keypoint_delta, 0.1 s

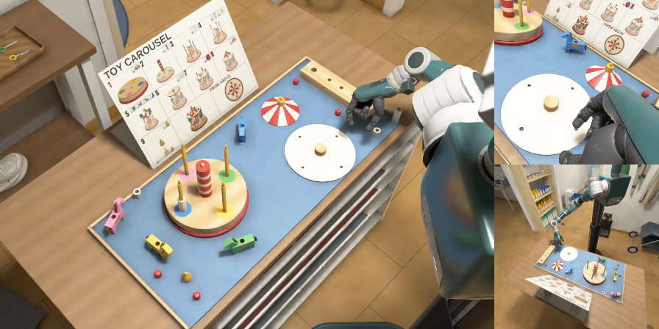R 309 1093 880, -12 93 -36, -93 2 37, 20, tips 15 23 125, 15 71 125, 7 44 74, -10 40 66, -21 39 59. Base. Camera 1193, 1 83 56, 100 -1 0

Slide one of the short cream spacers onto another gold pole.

R540523518499501500492501506t500500500i500500500m500500500l500500500 B500500500
